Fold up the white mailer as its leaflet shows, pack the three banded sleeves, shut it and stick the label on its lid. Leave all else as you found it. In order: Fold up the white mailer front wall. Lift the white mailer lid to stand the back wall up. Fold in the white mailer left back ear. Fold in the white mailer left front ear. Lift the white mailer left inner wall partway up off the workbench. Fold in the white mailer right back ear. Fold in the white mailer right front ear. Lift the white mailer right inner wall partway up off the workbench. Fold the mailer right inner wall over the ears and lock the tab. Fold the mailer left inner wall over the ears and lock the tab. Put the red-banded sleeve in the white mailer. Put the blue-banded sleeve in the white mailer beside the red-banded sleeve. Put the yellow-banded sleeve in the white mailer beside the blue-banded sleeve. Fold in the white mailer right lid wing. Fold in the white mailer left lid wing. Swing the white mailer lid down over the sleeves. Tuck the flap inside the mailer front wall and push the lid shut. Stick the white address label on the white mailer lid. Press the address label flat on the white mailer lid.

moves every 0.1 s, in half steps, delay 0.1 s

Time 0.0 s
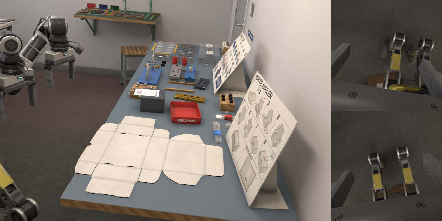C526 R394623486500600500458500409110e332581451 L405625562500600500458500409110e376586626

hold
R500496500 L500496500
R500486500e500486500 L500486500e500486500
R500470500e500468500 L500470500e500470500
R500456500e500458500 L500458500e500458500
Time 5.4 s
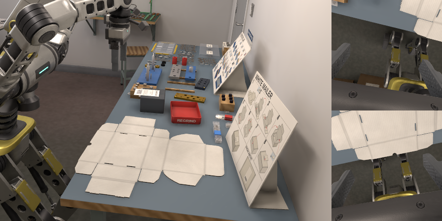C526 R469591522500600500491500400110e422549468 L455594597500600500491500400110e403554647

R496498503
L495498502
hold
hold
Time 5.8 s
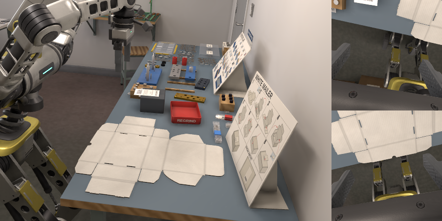C526 R471591521500600500490500401110e425549467 L457593595500600500490500401110e409554646

hold
hold
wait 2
R500502504502500501500
R499502511506502501500
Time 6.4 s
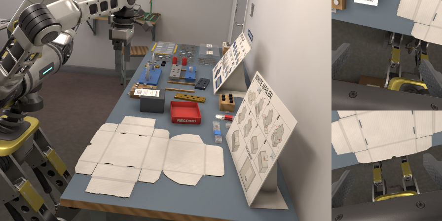C526 R471591521500600500490500401110e424549467 L457593595500600500490500401110e409554646

R498504521511502501500
R498506530517504502500e502502496
R497508541523506503500e503502495
R496506549528506503500e504506493
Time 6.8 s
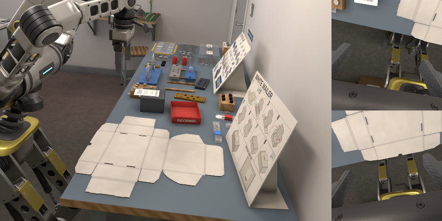C526 R471592525499600508488507401110e425550467 L457593595500600500490500401110e409554646

R494504557531508504500e506508492
R494498566537512507500e506510492
R493492572542516510500e507510490
R493486577545518513500e508512488
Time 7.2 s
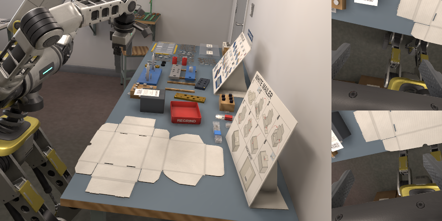C526 R470592537497595530481529406110e426551465 L457593595500600500490500401110e409554646

R494476580549522518500e509512487
R494468580552526521500e507514486
R497456577555530525500e508514484
R504448572556534530500e511516483
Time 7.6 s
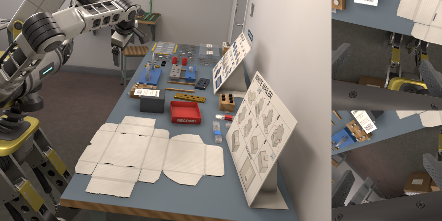C526 R468588554494578562462555426110e428553463 L457593595500600500490500401110e409554646

R514438565558538536500e511518483
R524436555558540540500e511520483
R534432539558544545500e509520482
R546434525555548550500e507520481
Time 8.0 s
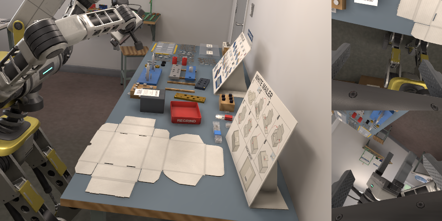C526 R471575568499545589431564467110e430557460 L457593595500600500490500401110e409554646

R558440509555550555500e509520482
R571452493554550558500e509522482
R579468477550552561500
R583488463548554564500
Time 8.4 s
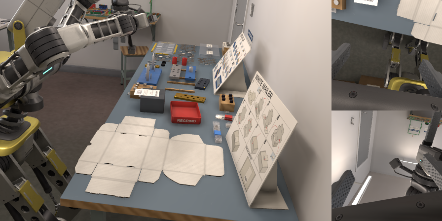C526 R482563571523510597407533518110e432561456 L457593595500600500490500401110e409554646

R583508450545556567500
R580530437540558567500e507522481
R572550428536558567500e507524481
R562572421533558568500e506524483
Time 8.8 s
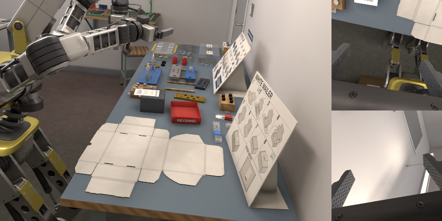C526 R500564561559500581421476557110e433566453 L457593595500600500490500401110e409554646

R547588419527556567500e505522485
R529598416521556566500e504518487
R512608414517556564500e503518486
R499610417515556563500e505522489
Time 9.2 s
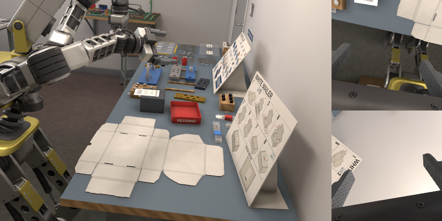C526 R510582543582523553473435570110e434571449 L457593595500600500490500401110e409554646

R495610421519556565500e513530493
R493610429525558571500e521540499
R487608440529560572500e527550504
R475604452527558572500e526554506
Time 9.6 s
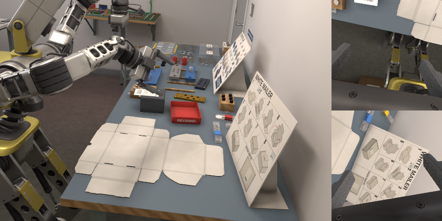C526 R509605527578557525536426557110e437577447 L457593595500600500490500401110e409554646

R462594461521552569500e523552507
R452582467517546564500e521552508
R448570474513540560500e515546505
R449558481511534555500e513540506
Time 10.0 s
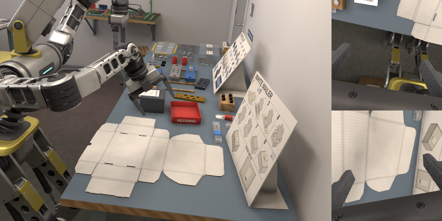C526 R502625518547587512585451522110e442589448 L457593595500600500490500401110e409554646

R453546487509530549500e512538508
R459536493508524542500e510536507
R469526496505518534500e506530505
R479518498505514525500e504524504
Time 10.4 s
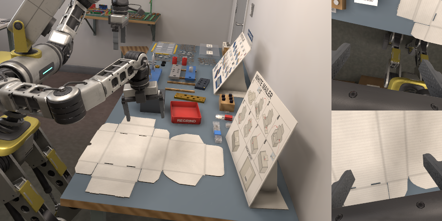C526 R491636515515598511599485498110e444597450 L457593595500600500490500401110e409554647

R487512500504510518500
R493506501502506510500
hold
hold
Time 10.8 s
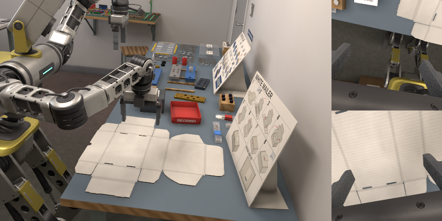C526 R488639514502599514600500490110e445601450 L457593595500600500490500401110e409554646

R500500500500500500500
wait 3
L498500495496498500500
L497500487491494500500
L496500482485488499500e490502506
L494498477478484500500e485504508
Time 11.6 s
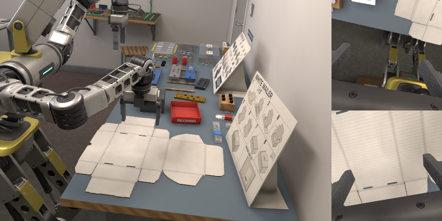C526 R488639515501599514599500490110e445601451 L457593594500600497492497400110e409555647

L493496470472482502500e483506512
L495492462467478504500e482508513
L494484454460472504500e479510516
L492478449454468506500e475516519
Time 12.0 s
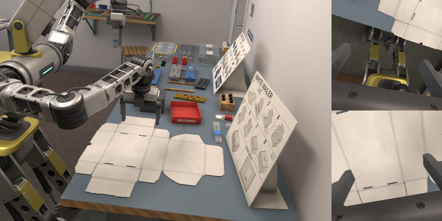C526 R488639515501599514599500490110e445601451 L456593588501597478505478403110e405556649

L493468447450464511500e474518521
R500500500 L496458445444460514500e474520521
L498444445437458520500e473522522
L501430449431456526500e472528524
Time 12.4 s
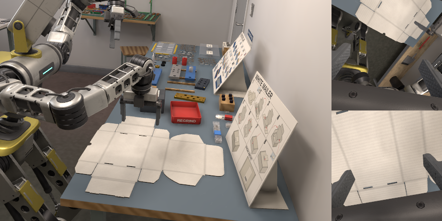C526 R488639515501599514599500490110e445601451 L455586576505583444532446422110e400559653

L506416456428454533500e472530524
L512406468421454541500e474534525
L518396482418454548500e474538525
L526392502413456557500e477542524
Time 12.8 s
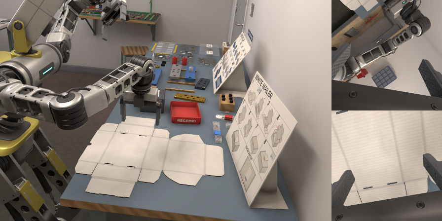C526 R488639515501599514599500490110e445601451 L456569567514545412566430474110e394565658

L534392521410460564500e481544524
L544400542406464572500e484546523
L552414562403470577500e491550522
L560436577401474582500e494552521
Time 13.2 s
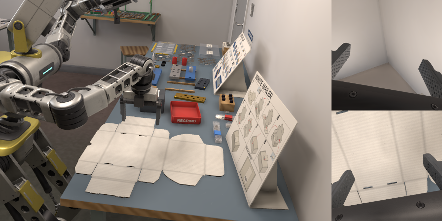C526 R488639515501599514599500490110e445601451 L463546571534494406590473534110e390574663

L567462589401480587500
L574494593401486591500
L580528587402490594500
L580560573406494594500
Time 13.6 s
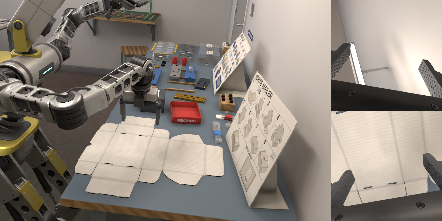C526 R488639515501599514599500490110e445601450 L477537589563464431573558536110e389585667

L576590549412500595500e547570510
L568616516420504597500e564570505
L556634477431510598500e576566496
L539640439447514597500
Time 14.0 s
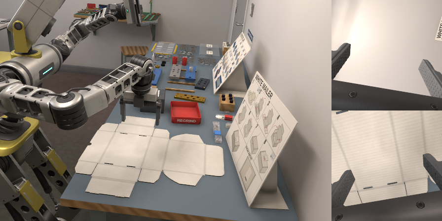C526 R488639515501599514599500490110e445601451 L494559599586484452504597475110e403603669

L518642411462518593500e600548474
L493636389479522588500e586516471
L467620383496524581500e588502463
L448610385508524573500e592500454
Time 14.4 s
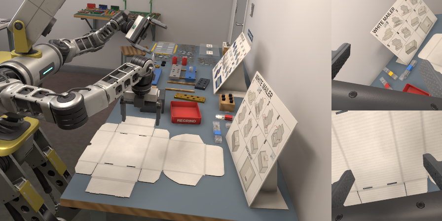C526 R488639515501599514599500490110e445601451 L497585582578522442447573457110e418609664

L436600394519524565500e588490450
L427590410528522556500e580482446
L421578429534520548500e575478444
Re500504500 L421568447538518539500e565474441
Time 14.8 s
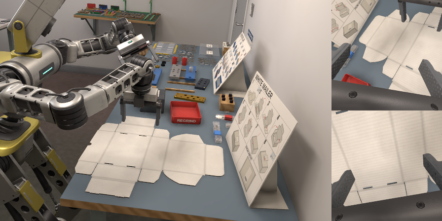C526 R488639515501599514599500490110e445601451 L484607559547561436412541475110e437608654

L426560465542516532500e555468443
L432550479543514526500e547462441
L439546492543512521500e538462445
L448536501541510516500e532466449
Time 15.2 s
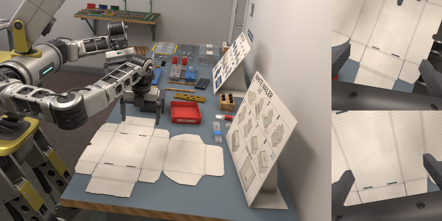C526 R488639515501599514599500490110e445601451 L468620551521586454403522496110e449601641

L456528507539508511500e526464453
L464522513536506509500e521472459
L472516515530504506500e514474467
L478512513528504503500e512474468
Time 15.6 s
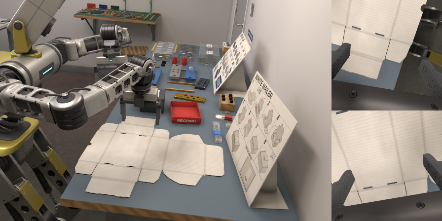C526 R488639515501599514599500490110e445601451 L458626552511598481401512506110e455594631

L483508512521502502500
L488504510517500502500
L495502506511500501500
hold
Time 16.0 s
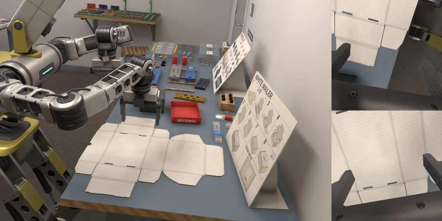C526 R488639515501599514599500490110e445601451 L454628554509600497401509510110e457590626

hold
R500504500 L498504499500500500487
R501518498497500501500 L493518487
R502536496493500501495 L487536471500502500482
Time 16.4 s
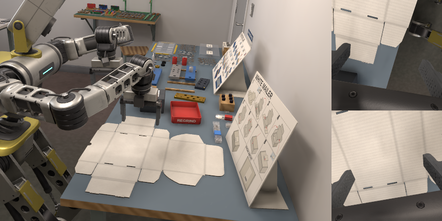C526 R488639515501599514599500490110e445601451 L454629555509600499401509510103e457589625

R502556496491500500500 L482556455
R503570495491502500500 L476570445500500500486
R503574495490502502500 L472576439
R503576495490500502495 L472578439498500499487
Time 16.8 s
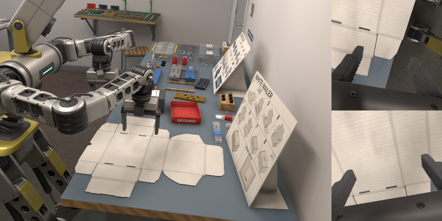C526 R488650514501600508599500489105e446606451 L450640546509600500401509510071e461594616

R503576495491500500500e503524508 L474578440e515528434
R501572494491500500500 L475574443498500499487e511530434
R500550496 L479558453
R501530498 L485540468
